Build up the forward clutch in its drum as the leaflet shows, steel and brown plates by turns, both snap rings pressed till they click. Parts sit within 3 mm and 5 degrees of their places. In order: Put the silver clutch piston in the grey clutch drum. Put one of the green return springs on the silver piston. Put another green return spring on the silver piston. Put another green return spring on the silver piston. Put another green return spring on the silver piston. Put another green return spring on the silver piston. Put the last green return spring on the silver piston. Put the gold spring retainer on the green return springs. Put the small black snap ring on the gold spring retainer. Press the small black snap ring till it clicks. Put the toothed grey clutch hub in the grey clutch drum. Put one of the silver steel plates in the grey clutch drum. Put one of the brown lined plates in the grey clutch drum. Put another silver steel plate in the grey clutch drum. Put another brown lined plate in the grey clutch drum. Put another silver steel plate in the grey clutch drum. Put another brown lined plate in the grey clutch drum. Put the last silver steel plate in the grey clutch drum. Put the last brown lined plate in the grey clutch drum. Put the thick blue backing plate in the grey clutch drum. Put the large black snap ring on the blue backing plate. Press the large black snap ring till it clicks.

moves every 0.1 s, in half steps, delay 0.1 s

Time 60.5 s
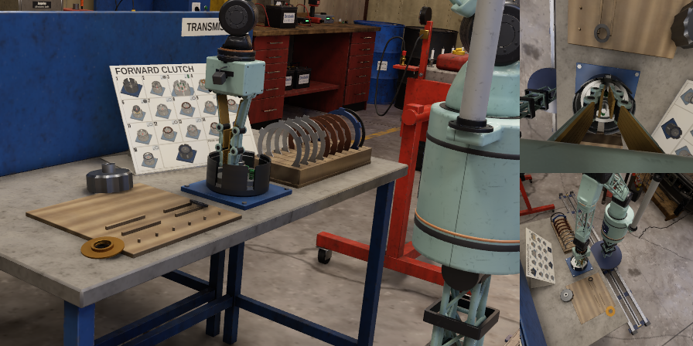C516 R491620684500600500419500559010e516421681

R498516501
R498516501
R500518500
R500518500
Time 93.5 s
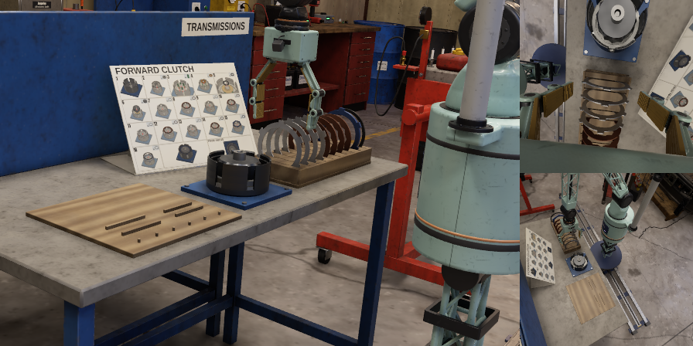C516 R524608730501600500419501558156e543407719

R500578500
R500566500
R502546499
R500530500
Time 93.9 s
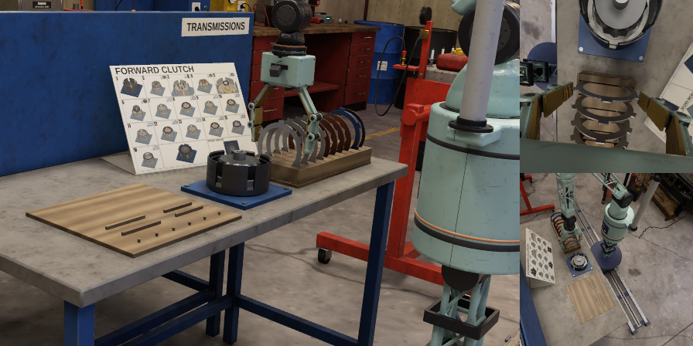C516 R524622730501600500419501558156e531420726

R500516500501500502500
hold
hold
R500498500500500500474
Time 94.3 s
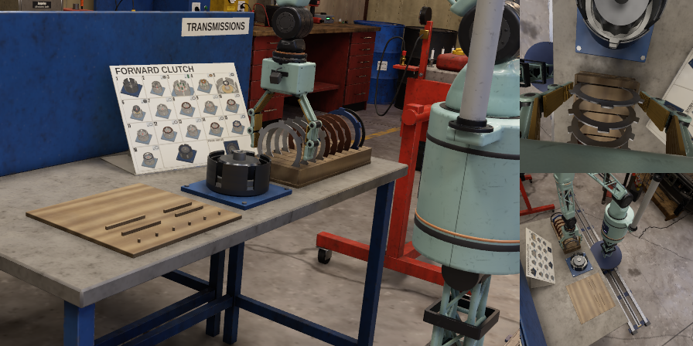C516 R524624730500600500419500558156e530422727

hold
hold
hold
hold
hold
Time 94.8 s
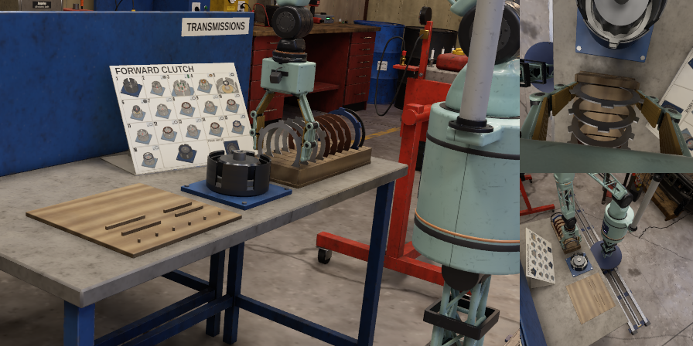C516 R524624730500600500419500558139e530421727

R500496500
R500472500
R500442500
R500412497
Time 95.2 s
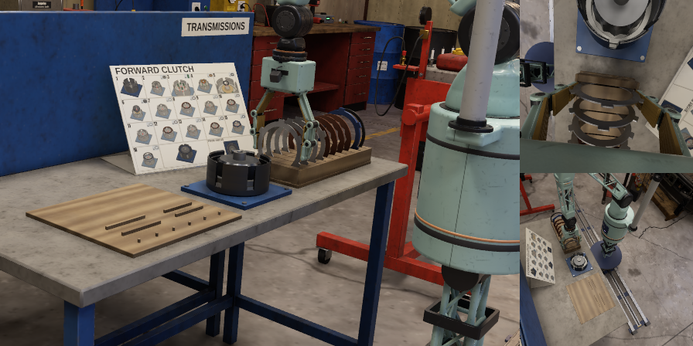C516 R524620730500600500419500558138e534416724

R499404496502500499500
R496432491504500495500
R492474489507500492500
R487498489508500491500
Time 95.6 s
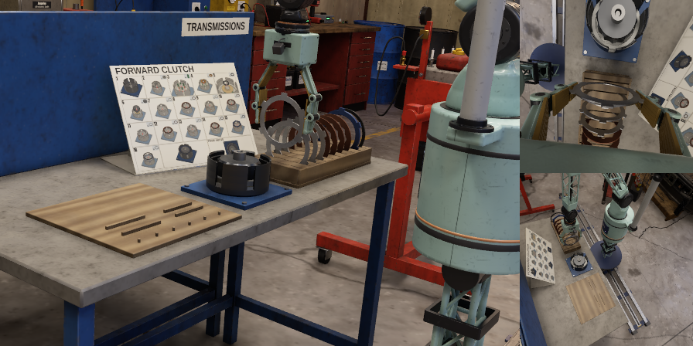C516 R523604729501600502419500558138e544404715

R491498487510500493500
R491494487509500496500
R489496488509500496500
R491496487510500493500
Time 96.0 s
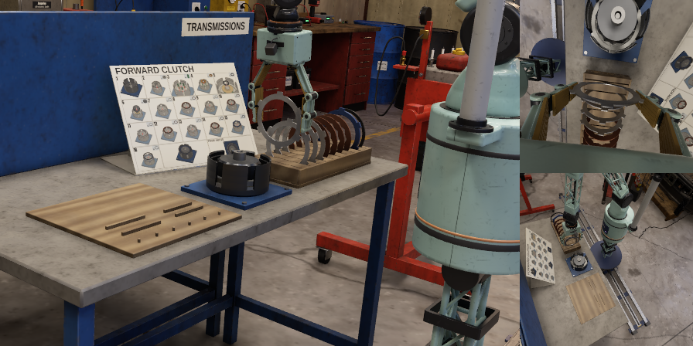C516 R521604726506599509419500558138e541405708

R487498482516500488500
R483500477526500481500
R480500473531500478500
R477500472533500478500
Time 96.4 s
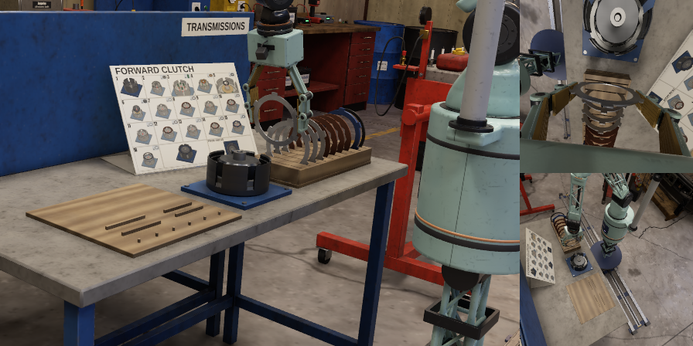C516 R518603722516596521419500559138e532408694

R479502471533498478500
R479504471533498478500
R481504471532500476500
R480506470532500476500
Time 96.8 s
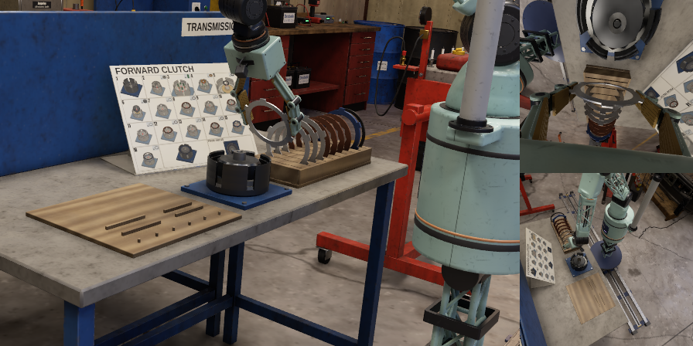C516 R514604716531585543419500558138e517420676

R480506470532498476500
R479506471532498476500
R481508471533500478500
R481510471533500478500
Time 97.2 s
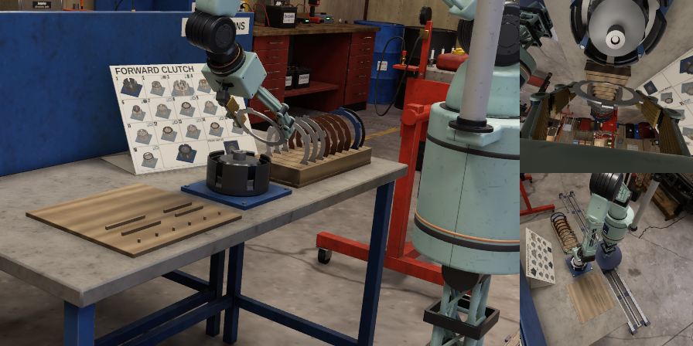C516 R509605710544567560419500559138e503437659

R480508470534498475500
R479508471534498475500
R479510471532498476500
R481512471532498476500
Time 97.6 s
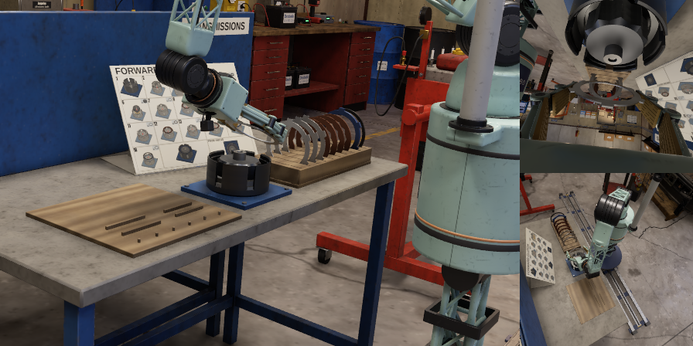C516 R505606704553542573419500559138e491460646

R483514473532498476500
R481516471534498475500
R480518473532498476500
R480522473529498479500
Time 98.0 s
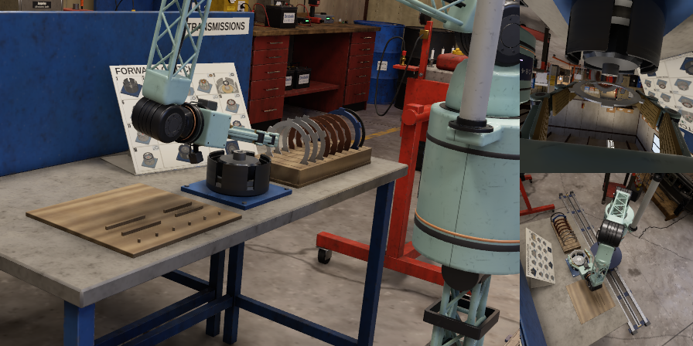C516 R500609697558515580419500559138e483485636

R486528478519500486500
R493534488511500492500
R499524498
R501512502
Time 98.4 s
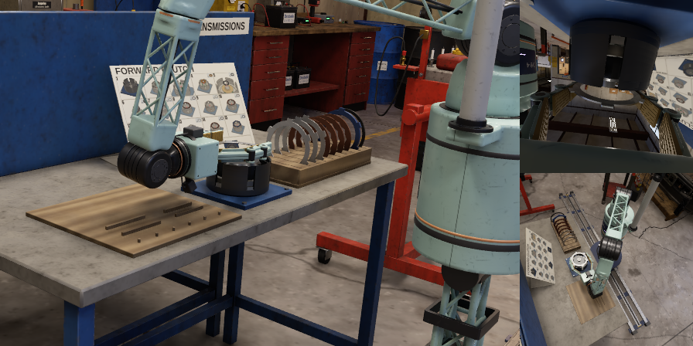C516 R497614693559499581419500559138e479502632

hold
hold
hold
R502506503498500497500
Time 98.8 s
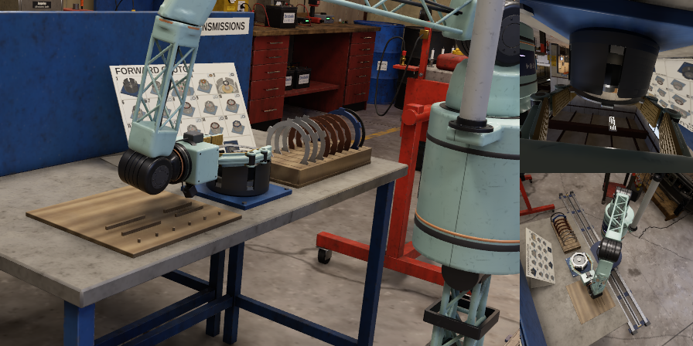C516 R498615693558500581419500558138e479501632

R501512504498500494500
R501510504
R501504502500500500511
hold
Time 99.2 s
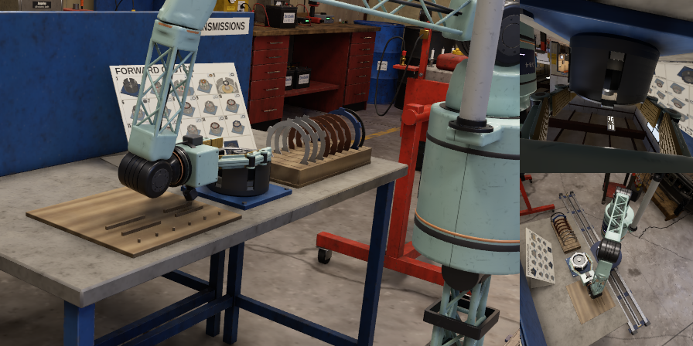C516 R498617694558499581419503558138e479504633

hold
hold
hold
hold
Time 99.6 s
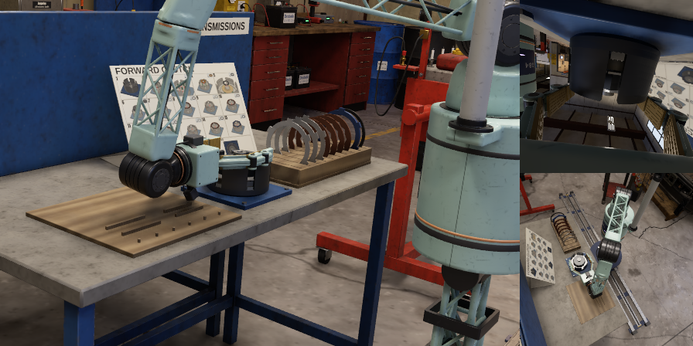C516 R498617694558499581419502558150e479503632

R501496502500502500505
R509480513498502501500
R519464529494500505500
R532460546482500513500
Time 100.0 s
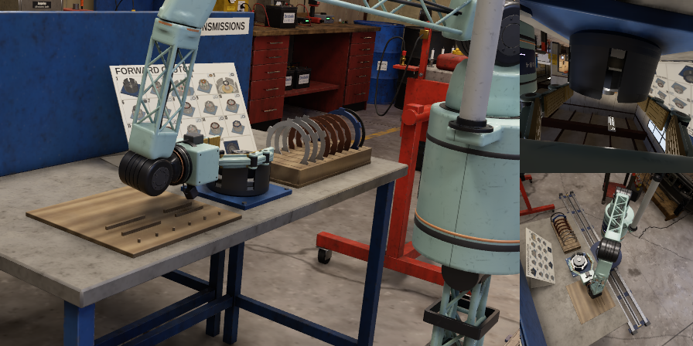C516 R500613697559501581419502558155e480497635

R537466554473500520500
R539472556468502524500
R537478550468502524500
R534482550466502525500
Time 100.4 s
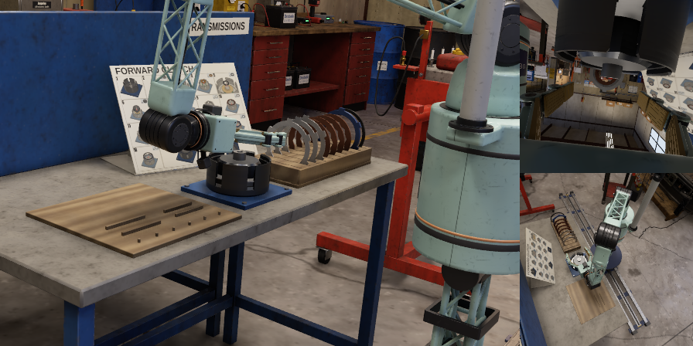C516 R507607707557523579418502558155e486470646

R535482551466502525500
R535482551465502523500
R535482551465502523500
R535484551466502525500
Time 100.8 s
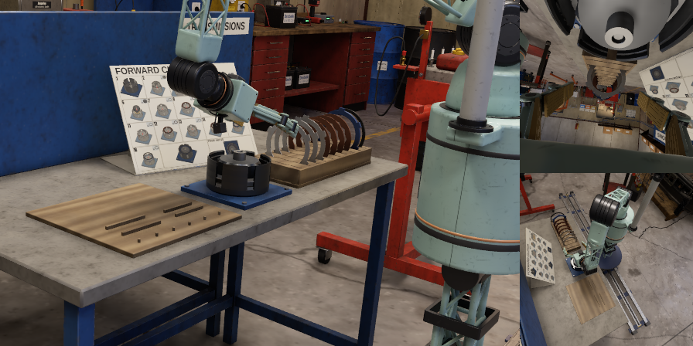C516 R515604718551549571418502557155e498443662

R536484553466502525500
R536486553468502524500
R536484553468502524500
R536486553468502524500
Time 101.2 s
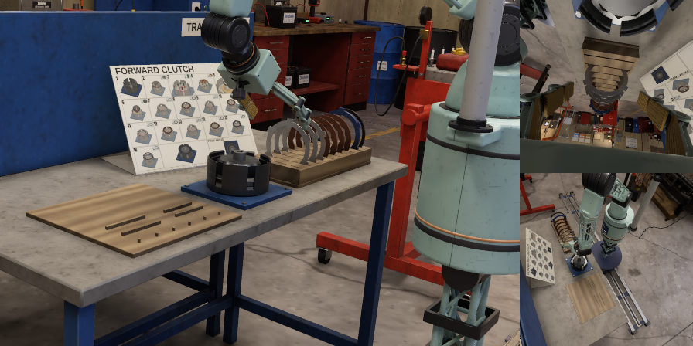C516 R522601729540572556418501558155e516422682

R536486553468502524500
R534488550469502522500
R532488546471500521500
R530490545474500519500
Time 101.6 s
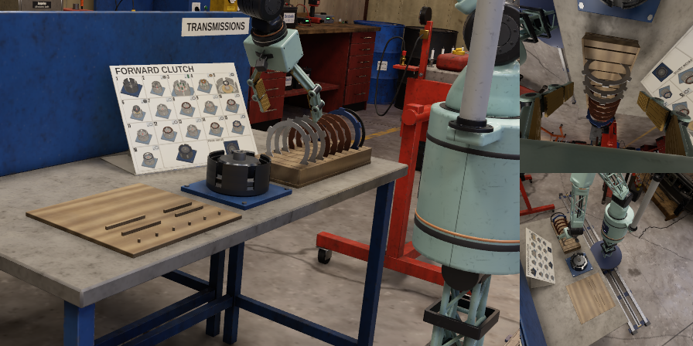C516 R530598740527589537419501558155e536407703

R531492542476502518500
R530496540476502518500
R526496535479500515500
R521496529484500512500
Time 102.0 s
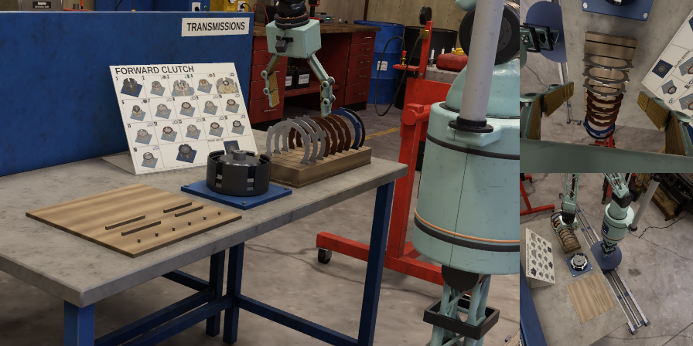C516 R536597749515597520419501558155e552401718

R516496525485500511500
R519496526485502511500
R520498530487502509500
R520502530489500508500
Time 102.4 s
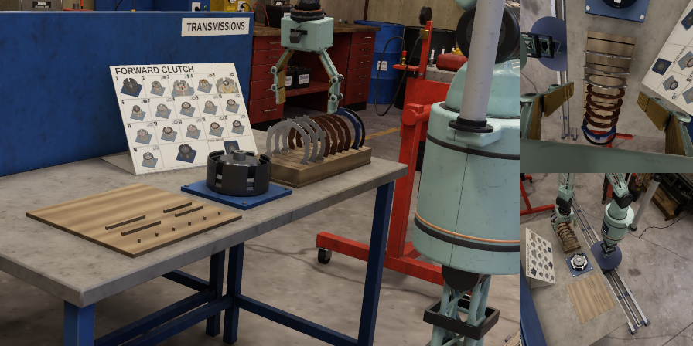C516 R540596754507599509419500559155e562399728

R520502530490498507500
R521502532490500507500
R520506527492500506500
R517516523495500504500
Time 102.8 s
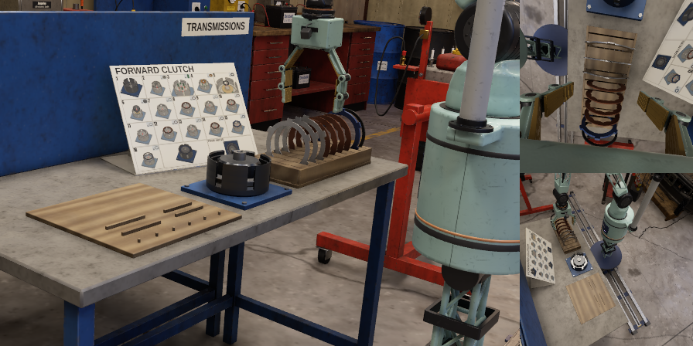C516 R544597761501600501419500559155e568399737

R509518513
R504510505500500500500
hold
hold
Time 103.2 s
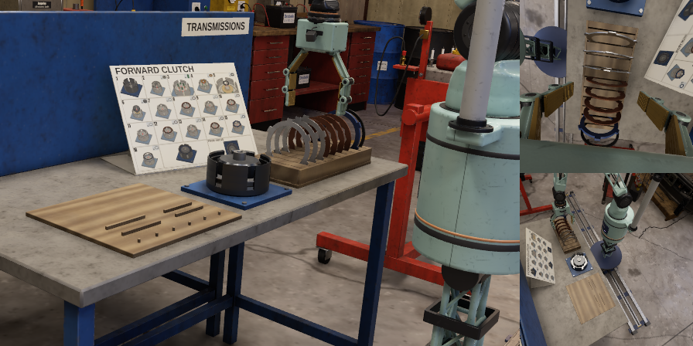C516 R546599763500600499419500559155e568401740

R500500500
hold
hold
R500524500
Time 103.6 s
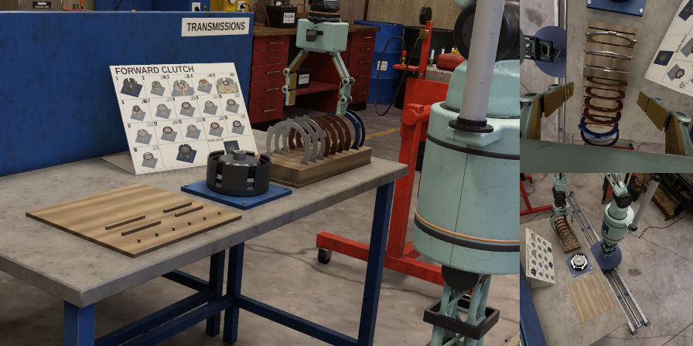C516 R546599763500600500419500558155e568401740

R499548498
R497576500
R499586498
R500584500
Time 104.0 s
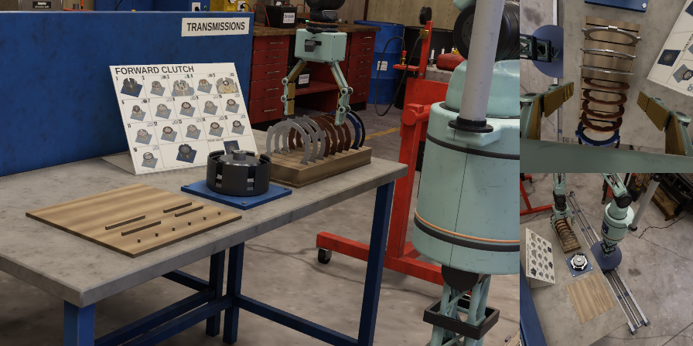C516 R546611763501600499419501558155e559412750

R500572500
R500550500
R500534500
R500516500
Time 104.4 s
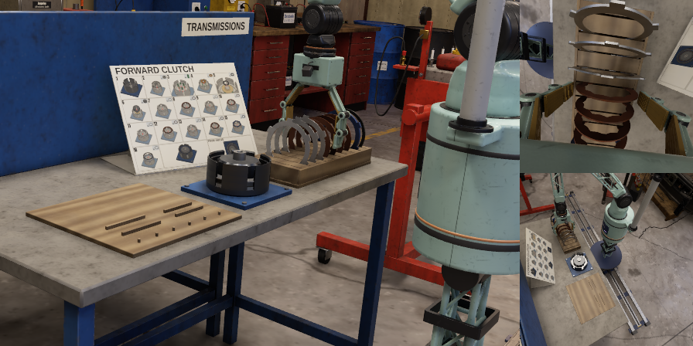C516 R546625763501600499419501558155e552423757

hold
hold
R500500500500500500475
hold
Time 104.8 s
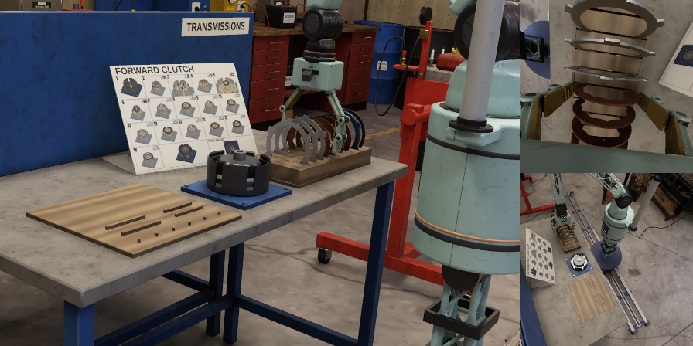C516 R546626763500600500419500558155e551423758

hold
hold
hold
hold
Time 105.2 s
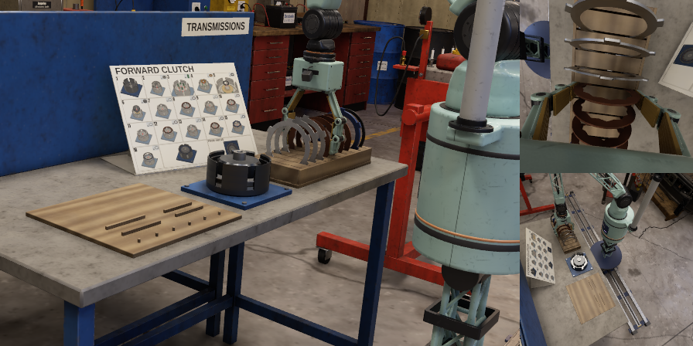C516 R546626763500600500419501558137e551423758

R500496500501500502491
R500472500
R500444500500500500500
R500414500
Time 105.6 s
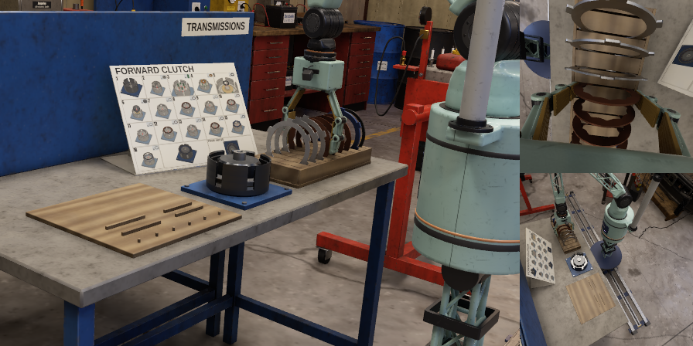C516 R546622763500600500419500558137e555418754

R499400498
R499412496502500496500
R496434495506500495500
R494450495508500494500
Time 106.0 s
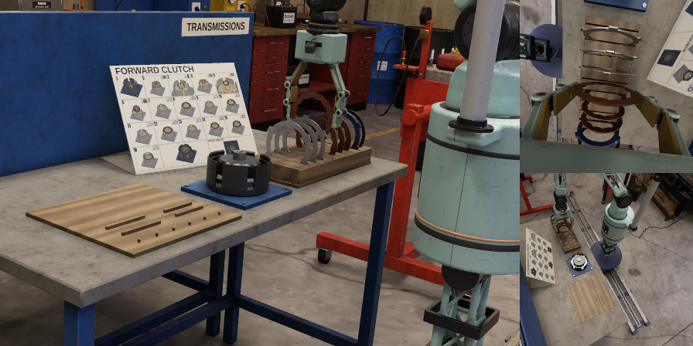C516 R546603763500600502419499558137e565403740

R495450494507500492500
R492454489511498492500
R488460484515498489500
R486462481516500488500
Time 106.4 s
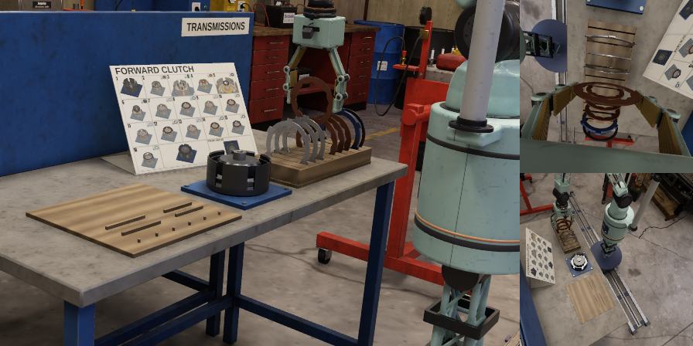C516 R544594761505599509418499558137e566396728

R486462481516500488500
R479468475518498487500
R474472465521498485500
R469476458524500485500
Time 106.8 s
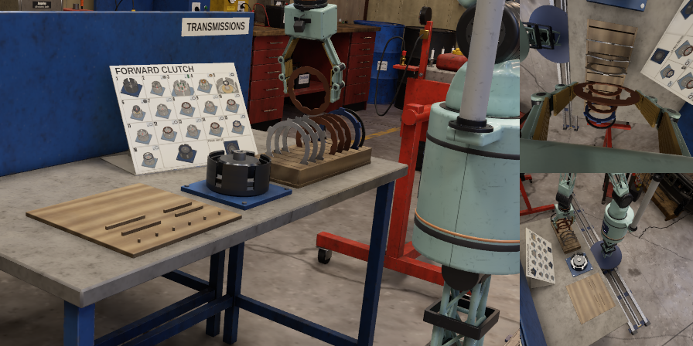C516 R541586756514597521418499557137e562393714

R468484454525500484500
R468492454524498485500
R466498453523498483500
R466502450523498483500
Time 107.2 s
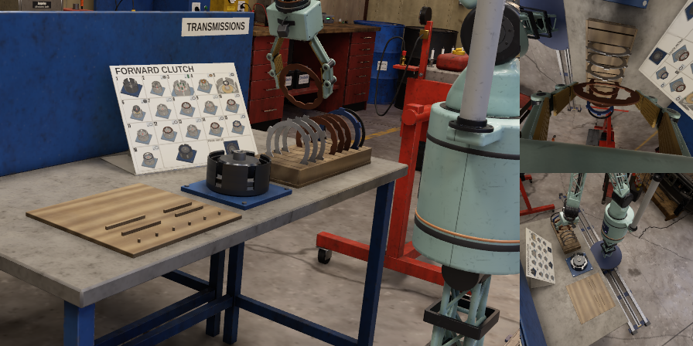C516 R534583746524589539417498556137e548397698

R464508447523498483500
R461512444527498483500
R461516444529500481500
R459518441530498480500
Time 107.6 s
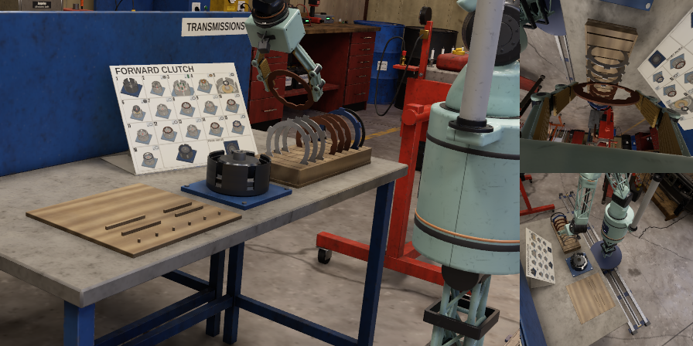C516 R526584735534576555416498555137e529409682

R458522439529498479500
R455524436532498479500
R455526436532498479500
R457526438532498479500
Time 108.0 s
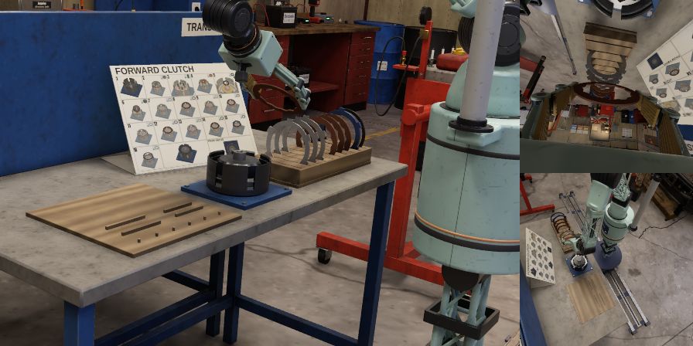C516 R517589722544556570416498554137e508430661

R459526441532498479500
R460530442530496480500
R460534442530496480500
R461538444530496480500
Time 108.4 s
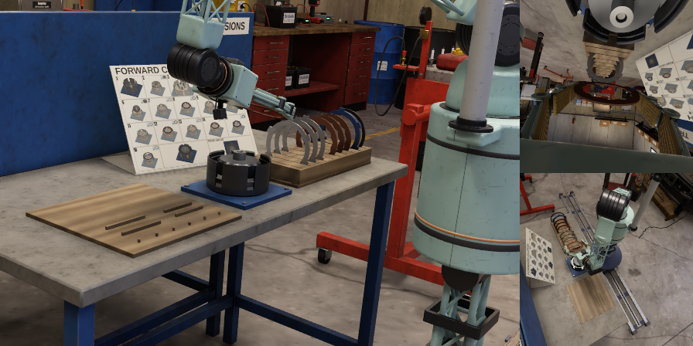C516 R508594709549532581415499553137e493456643

R462542448530498480500
R466548453529498481500
R470560460524496485500
R475570466518496487500
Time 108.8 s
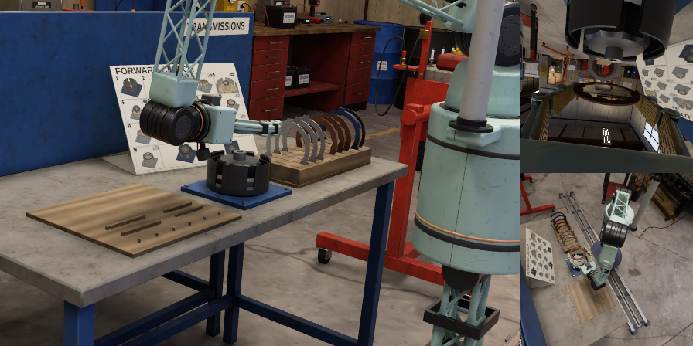C516 R500603697552508585415500552137e484486631

R486562481510498493500
R496544495503498498500
R501522504
hold
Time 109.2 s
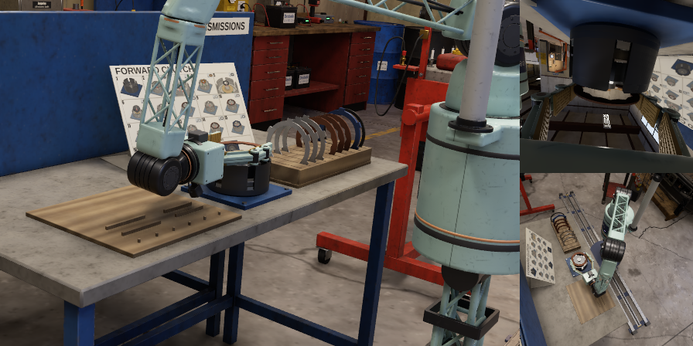C516 R498614693551498586414500551137e481501627

R500502503
hold
hold
R500500500
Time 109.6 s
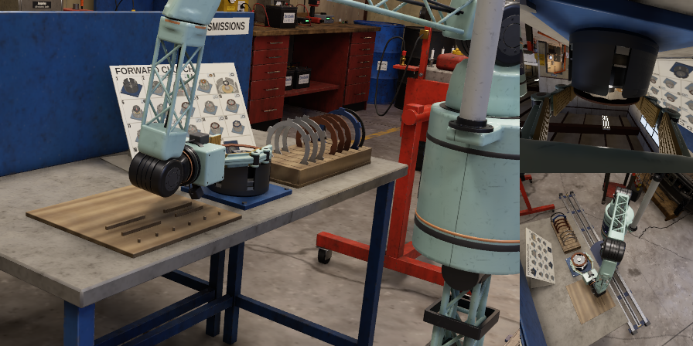C516 R497615693551500586414500551137e481500628

R500502500
R500508500
R501514502498502501500
hold
R501504502500502500511
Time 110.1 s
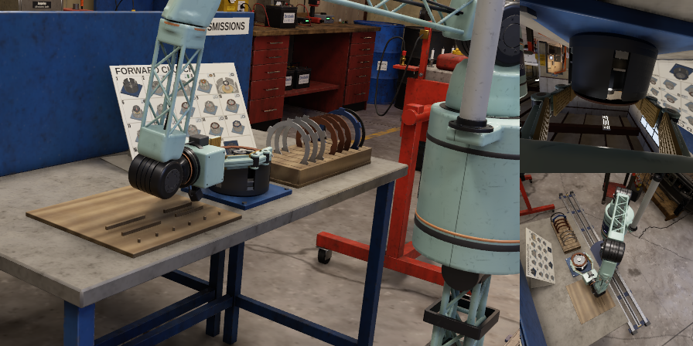C516 R498617694551500586414500551137e480502628

R500500500500500500500
hold
hold
R500496503498500501508
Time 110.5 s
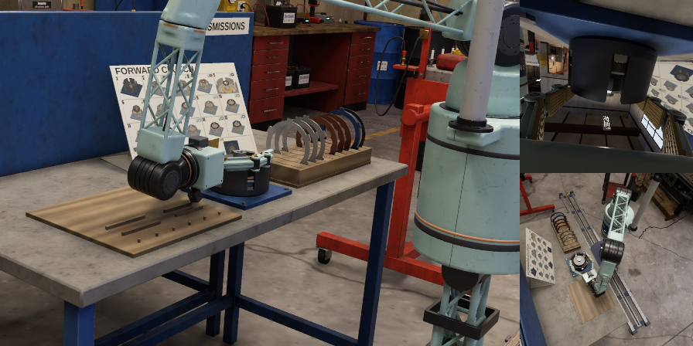C516 R498617693551500586414500551148e480502628

R507480510495500504500
R514462519490500507500
R520460527479502513500
R522468531471502519500
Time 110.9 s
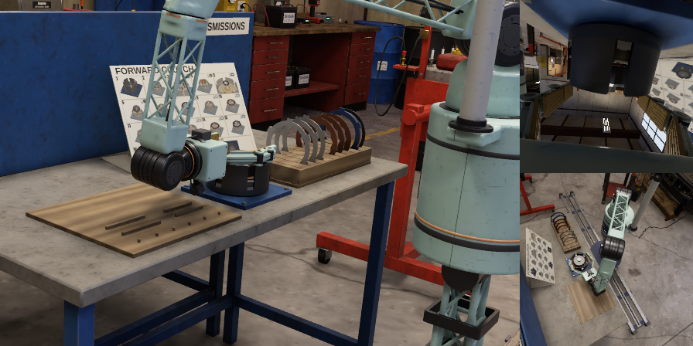C516 R499612696551506586414500551156e483488632

R524474532468504521500
R524478529467504522500
R522482531465504520500
R524482532465504520500
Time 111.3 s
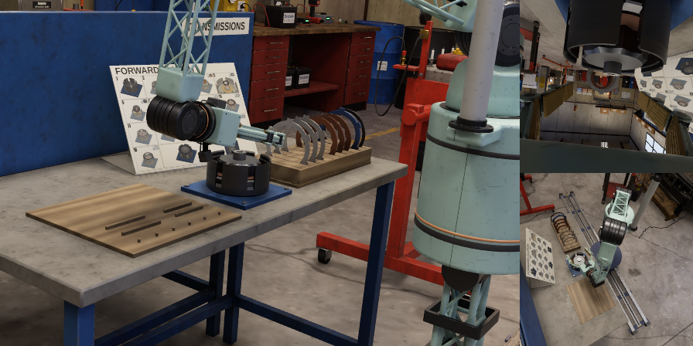C516 R504607703549532581415499552156e491462642

R522482533467504522500
R524482532467504522500
R525482531467504522500
R523484535467502522500
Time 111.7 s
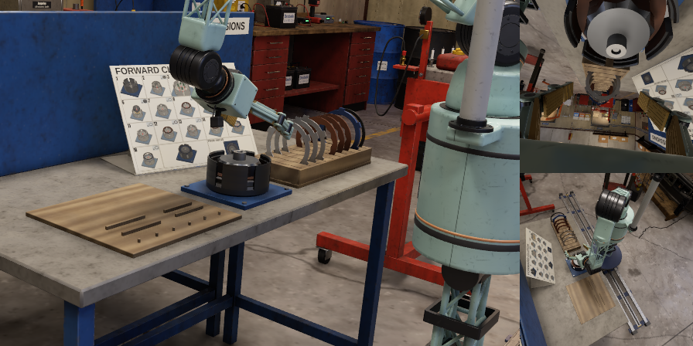C516 R510603711542560568416498554156e503438656

R523486535465502520500
R525486534465504520500
R525486534465504520500
R525486534468502521500
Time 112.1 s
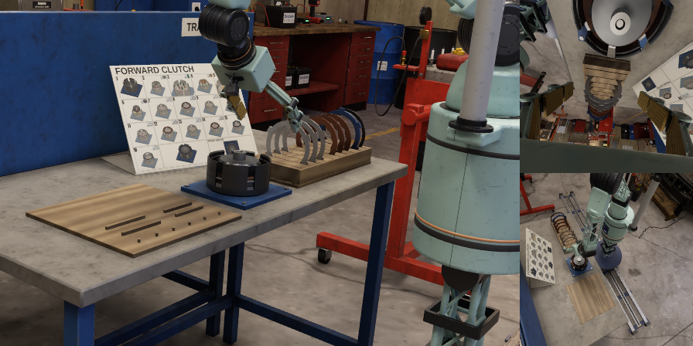C516 R515601718534578553417498555156e518419674

R526486535468502521500
R526488535468502521500
R528490534467504519500
R525492531467502519500
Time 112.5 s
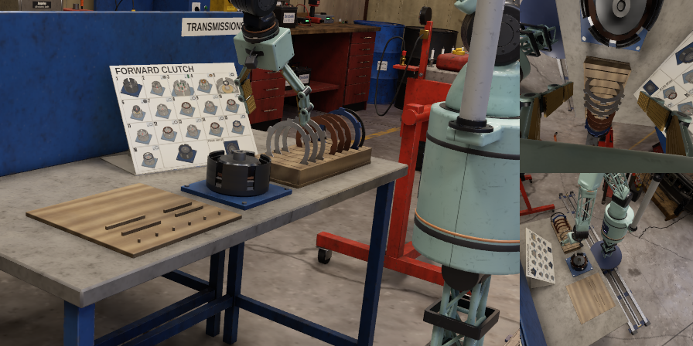C516 R520598725521592534417499556156e535405693

R522492531471502519500
R521494529475502516500
R518496524478502514500
R518498524481502511500
